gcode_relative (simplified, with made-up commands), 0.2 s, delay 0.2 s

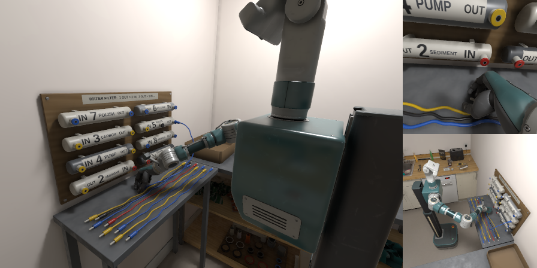R 651 -16 14, 8 50 -86, 98 -18 -1, 12, tips 16 27 124, 15 66 125, 7 43 74, -10 40 66, -21 39 60. Base. Camera -34 412 505, 58 -77 -27, -79 -61 5

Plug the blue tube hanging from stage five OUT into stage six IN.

G91 G1 X0.0 Y0.0 Z0.0 A0.0 B0.0 C0.0 S0.0
M100 (thumb) -0.3 -4.2 1.2
M100 (index) -0.5 3.8 1.4
M100 (middle) -0.5 0.0 1.0
M100 (little) 0.0 0.0 1.1
